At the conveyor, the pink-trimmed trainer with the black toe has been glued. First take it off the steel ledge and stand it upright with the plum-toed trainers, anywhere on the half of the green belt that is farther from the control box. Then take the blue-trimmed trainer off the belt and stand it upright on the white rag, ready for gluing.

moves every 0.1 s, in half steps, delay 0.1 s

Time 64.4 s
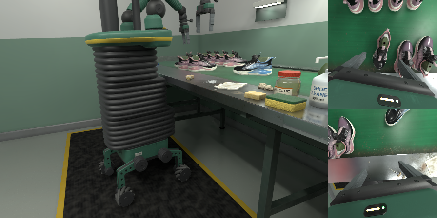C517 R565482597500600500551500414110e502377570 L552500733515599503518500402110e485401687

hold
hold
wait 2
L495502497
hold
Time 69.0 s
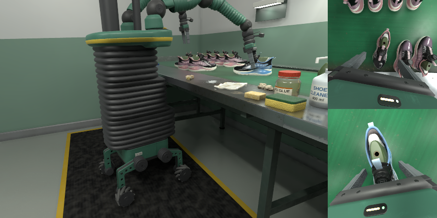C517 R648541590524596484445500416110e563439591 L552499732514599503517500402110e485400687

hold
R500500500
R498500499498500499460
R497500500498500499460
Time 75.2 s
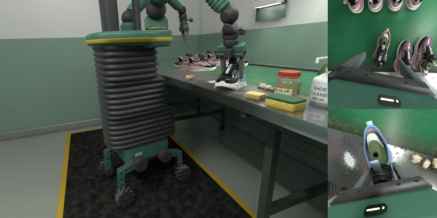C517 R579538491519595523577500436069e515420499 L552499732514599503517500402110e485401687

R497506500500500500540
R496506502500500500539
hold
hold
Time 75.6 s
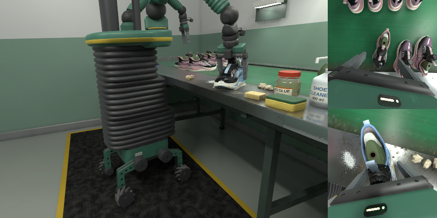C517 R579539491519595523577500436107e515421499 L552499732514599503517500402110e485401687

hold
R497494500
R493472493
R488444486
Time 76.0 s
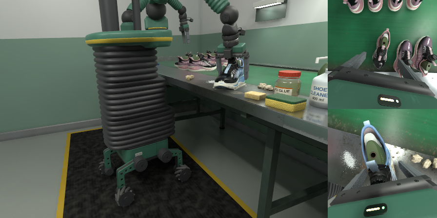C517 R579538491519595523577500436110e515420499 L552499732514599503517500402110e485401687

R481418482
R477402477
R476396476
R477396477
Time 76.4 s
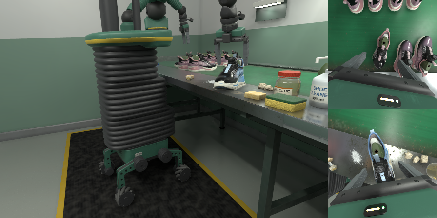C517 R576520486519596522577500436110e509411503 L552499732514599503517500402110e485401687

R474398484
R471404497
R471428507
R478452514
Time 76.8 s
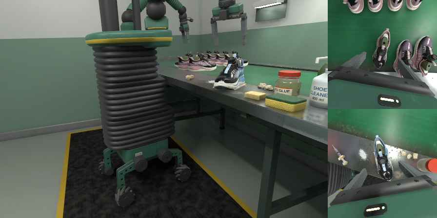C517 R570500484519596522577499436110e502400510 L552499732514599503517500402110e485401687

R486478510502500501500
R495494504
hold
hold
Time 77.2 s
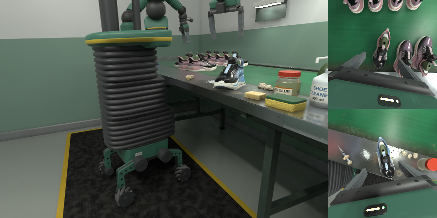C517 R568495486519596523577500436110e500396513 L552499732514599503517500402110e485401687

R497500500
hold
hold
hold
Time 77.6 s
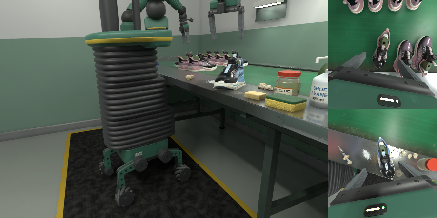C517 R568495486519596523577500436110e500397513 L552499732514599503517500402110e485401687

hold
hold
hold
hold
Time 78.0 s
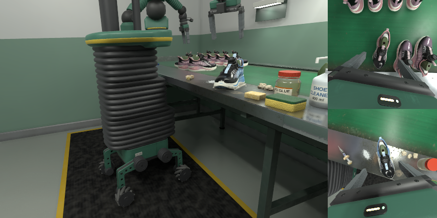C517 R568495486519596523577500436110e500396513 L552499732514599503517500402110e485401687

done
